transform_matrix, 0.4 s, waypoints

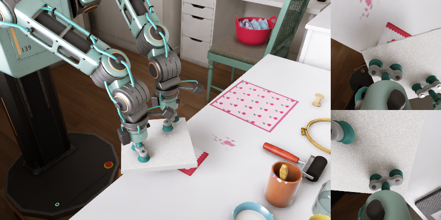R 641 -63 82, 3 6 -100, 91 -42 0, 0. L 640 71 99, 10 2 -100, 26 -96 0, 40. Camera 1056 -464 647, -51 62 -59, 78 63 0
right matrix: 0.417 0.908 0.033 0.641 0.906 -0.419 0.064 -0.063 0.072 0.003 -0.997 0.082; gripper: 0.000
left matrix: 0.960 0.264 0.096 0.640 0.263 -0.965 0.023 0.071 0.099 0.003 -0.995 0.099; gripper: 0.040

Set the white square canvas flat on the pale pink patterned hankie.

right matrix: 0.419 0.908 0.022 0.641 0.905 -0.419 0.076 -0.063 0.078 -0.012 -0.997 0.083
left matrix: 0.965 0.245 0.098 0.641 0.244 -0.970 0.019 0.070 0.099 0.005 -0.995 0.094
